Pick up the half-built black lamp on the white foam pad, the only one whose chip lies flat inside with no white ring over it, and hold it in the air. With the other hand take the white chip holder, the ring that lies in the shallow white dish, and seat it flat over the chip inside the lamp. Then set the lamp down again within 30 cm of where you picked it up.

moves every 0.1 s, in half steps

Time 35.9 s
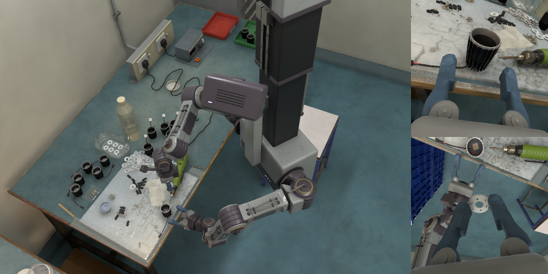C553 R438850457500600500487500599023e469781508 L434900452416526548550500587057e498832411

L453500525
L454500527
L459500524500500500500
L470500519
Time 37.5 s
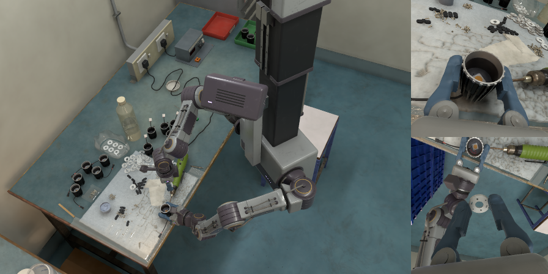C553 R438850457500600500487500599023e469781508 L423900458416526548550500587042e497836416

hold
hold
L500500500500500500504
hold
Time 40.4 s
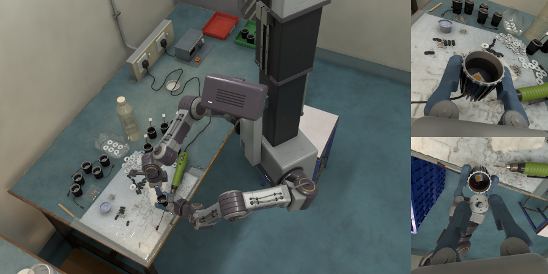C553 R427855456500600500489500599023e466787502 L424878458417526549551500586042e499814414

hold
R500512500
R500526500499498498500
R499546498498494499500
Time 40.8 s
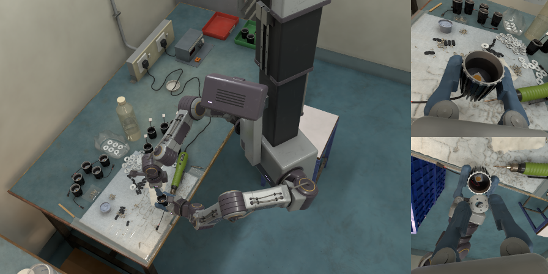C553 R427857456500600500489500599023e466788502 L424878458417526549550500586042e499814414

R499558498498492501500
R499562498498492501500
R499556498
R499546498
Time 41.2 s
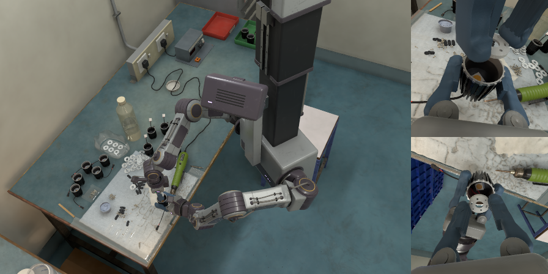C553 R427866455500600500485501599023e462792502 L424878458417526549550500586042e499814414

R500536500500498500500
R500524500
R500516500
hold
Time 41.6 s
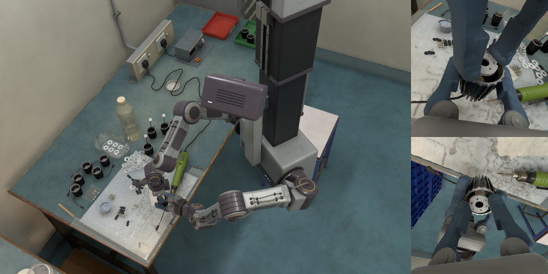C553 R427871455500600499484501599023e461794502 L424878458417526549550500586042e499814414

R500502500500500500510
R500500500500500500507
hold
hold
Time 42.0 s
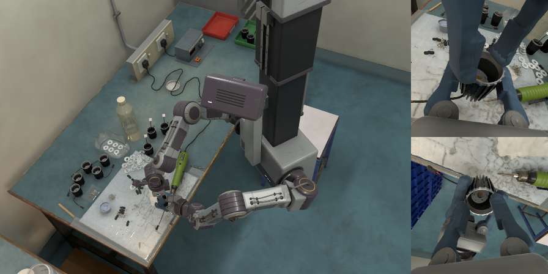C553 R427871455500600499484501599029e461794502 L423878458417526549551500586042e499814415

R499502502
hold
hold
hold
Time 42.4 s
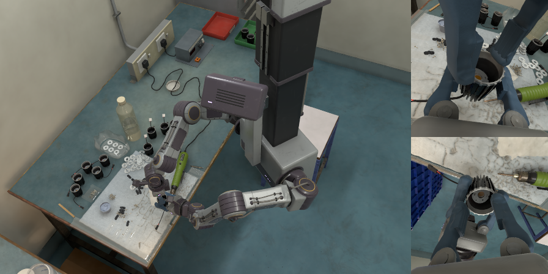C553 R427871455500600499484501599029e461794502 L423878458417526549551500586042e499814415

R499496502
R501486502
R504468505
R509450504
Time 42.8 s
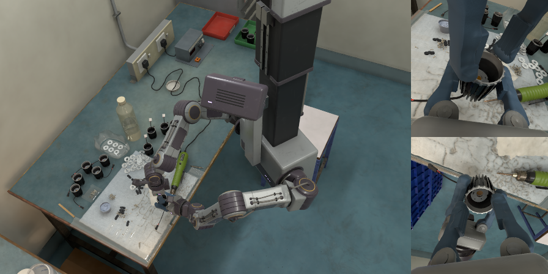C553 R427869455500600499484501599030e461793502 L423878458417526549551500586042e499814414

R516432506502500499500
R522420504
R524416506
R524420506
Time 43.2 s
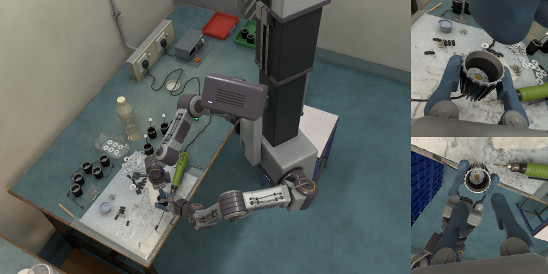C553 R430857456500600500484500599030e466787504 L423878458417526549551500586042e499814414

R522434504
R516452504
R509472502
hold
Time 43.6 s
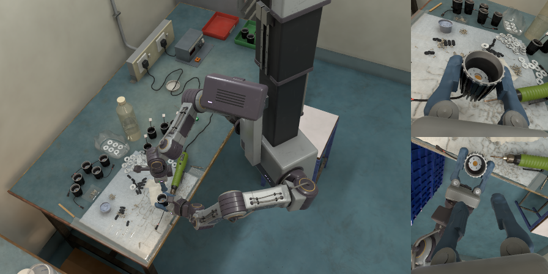C553 R433848457500600500484500599030e470782505 L424878458417526549551500586042e499814414

hold
hold
hold
R493518506500500500504
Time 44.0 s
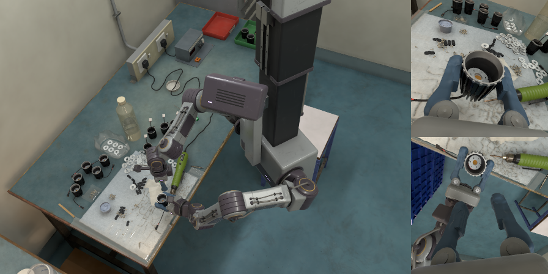C553 R433848457500600500484500599030e470782505 L424878458417526549551500586042e499814414

R485538513500500500511
R475562522
R468578526501500502514
R468584526
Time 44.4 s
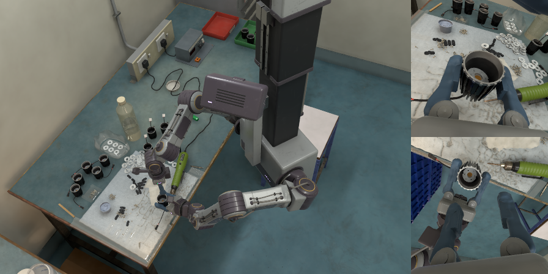C553 R430856460500600500484500599046e466785506 L424878458417526549551500586042e499814414

R472584525
R480576518
R488568510
R495558504
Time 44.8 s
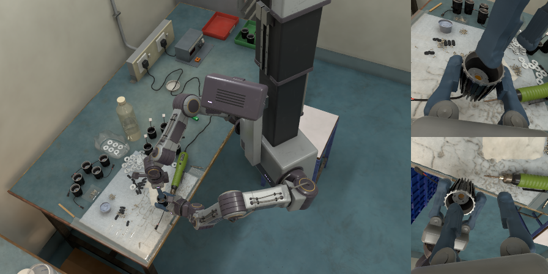C553 R426869463500600501484499599046e460790507 L423878458417526549550500586042e499814414

R498548501
R500536500
R500528500
R500520500
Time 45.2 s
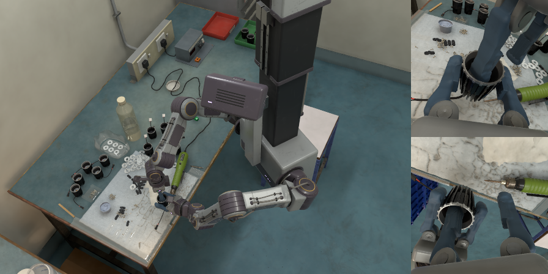C553 R426876463500600501484499599046e458794507 L424878458417526549551500586042e499814414

R501514502
R502508501
hold
hold
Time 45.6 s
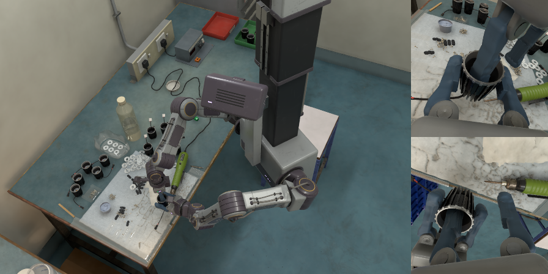C553 R426877463500600500484500599046e458794507 L424878458417526549551500586042e499814414

hold
R501502502
hold
hold
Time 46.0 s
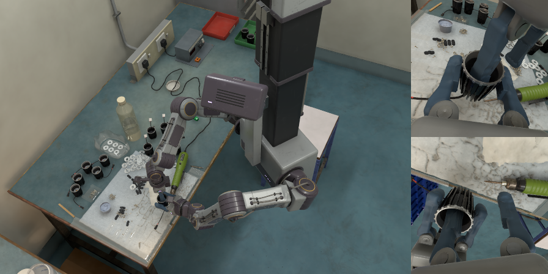C553 R426877463500600500484500599046e458794507 L424878458417526549551500586042e499814414

hold
hold
hold
R500498500
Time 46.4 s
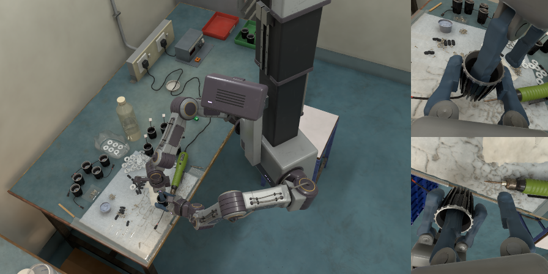C553 R426877463500600500484500599046e458794507 L424878458417526549551500586042e499814414

R500492500499500498500
R500478500
R500462500
R503446497
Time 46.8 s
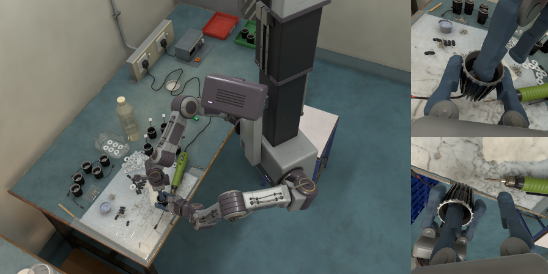C553 R426874463500600500484500599046e458793508 L423878458417526549550500586042e499814414

R506434492e519476501
R515424486
R523416479
R530412475
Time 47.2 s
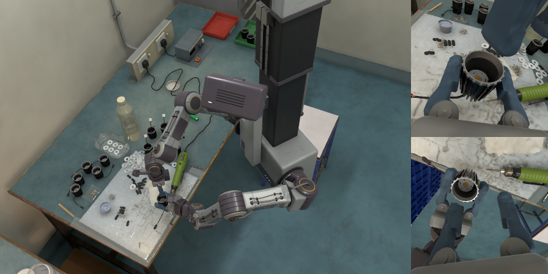C553 R428863461500600500484500599046e462788508 L423878458417526549551500586042e499814414

R532412473
R528424475
R523440479
R515464487
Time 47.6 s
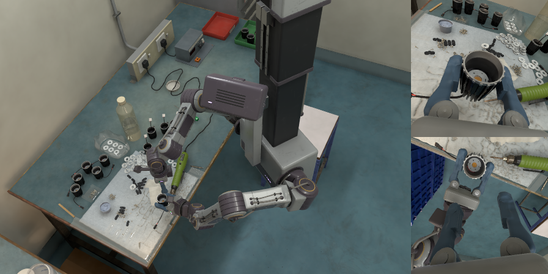C553 R433849457500600500484500599046e469783506 L423878458417526549550500586042e499814414

hold
hold
hold
hold
L500508500
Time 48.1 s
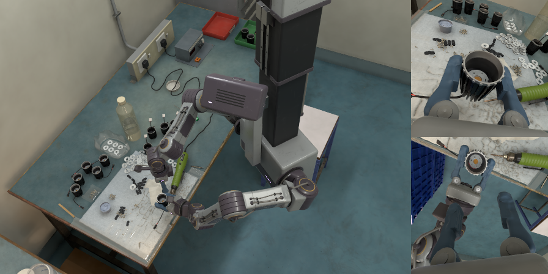C553 R434848457500600500484500599046e470782505 L424878458417526549551500586042e499814414

R502500501 L500516500
R506500500 L500534500
R509500502 L500548500
R513500503 L500560500
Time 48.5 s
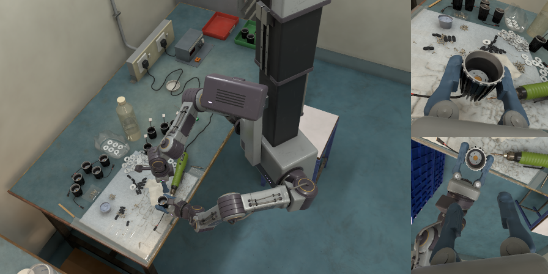C553 R435848457500600500484500599046e470782506 L423883458417526549551500586042e498818415

R515498502 L501566502
R517498502 L502564501500502500500
R518498503 L502558501500504500500
R518500503 L502550499500508500500
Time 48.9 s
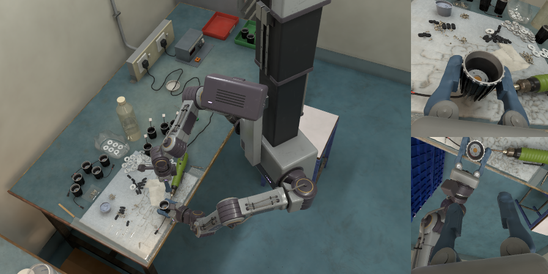C553 R437848457500600500484500599046e470781507 L423894458417526550552500585042e497828415

R518500503 L500542500500512500500
R515500502 L500534500500512500500
R511500503 L502526501
R509498502 L502520501499506498500
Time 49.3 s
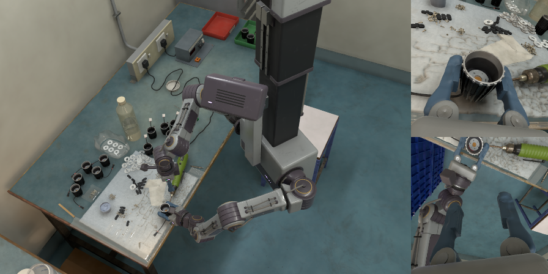C553 R439848458500600500484500599046e470780509 L423899458420525555557500582042e497835415

R507498502
R506500500 L500506500
L500502500498500501514
hold
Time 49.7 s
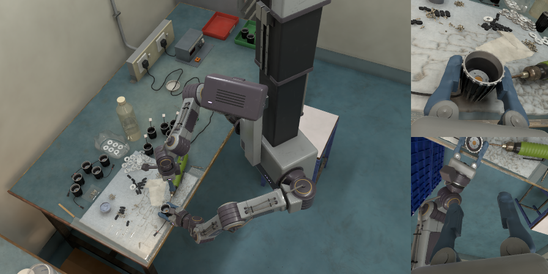C553 R441848458500600500484500599046e471780509 L424900458421526556558500582042e497837416

hold
hold
hold
hold
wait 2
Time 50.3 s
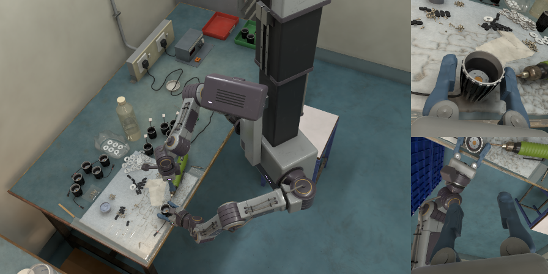C553 R441848458500600500484500599046e471780509 L424900458421526555558501582056e497837416

L507500496
L514500490502500499500
L530498481
L543496474
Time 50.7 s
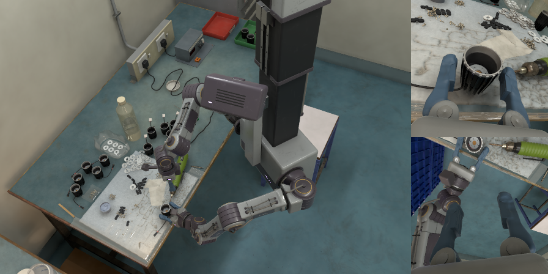C553 R441848458500600500484500599046e471780509 L427900456421526556558500582056e498836415

L555490466
L562480462
L567468458
L569458458
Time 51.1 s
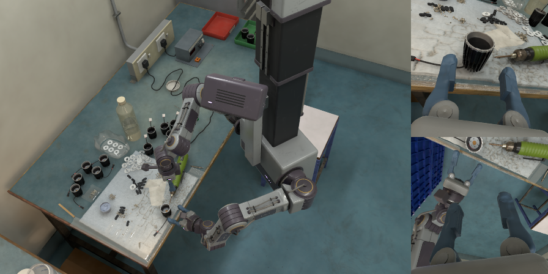C553 R441848458501600500484500599046e471780509 L435897451421526555557500582056e499830410

L559460465
L543468476
L525480487502502501500
hold
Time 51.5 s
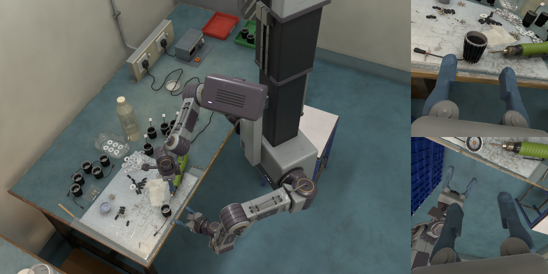C553 R441848458501600500484500599046e470780509 L444892446421526556558500582056e500823406

hold
hold
hold
hold
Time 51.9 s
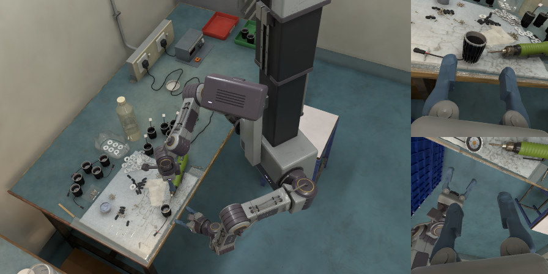C553 R441848458500600500484500599046e471780509 L444891446421526556558499581056e500823406

hold
hold
hold
hold
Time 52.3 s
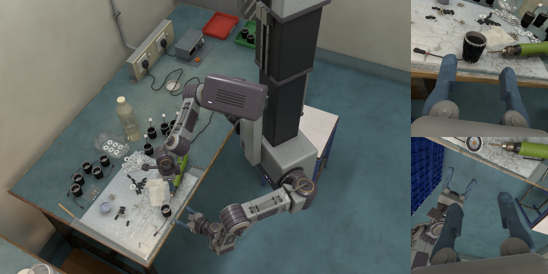C553 R441848458500600500484500599046e471780509 L444891446421526556558499581056e500823406

done
